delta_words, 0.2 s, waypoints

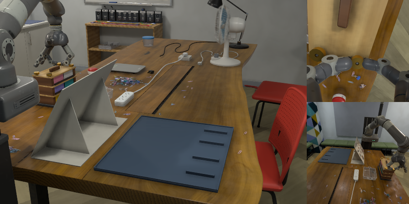R -481 455 1754, 0 100 0, -99 0 17, 17, tips 0 -22 157, 30 111 168, 0 18 159, -30 112 168. Base. Camera 609, 0 35 94, 100 0 0

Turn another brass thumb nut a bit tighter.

R right 1 up 1 cw 20 close 14t500513493i500496503m500476486r500492505 B500500500
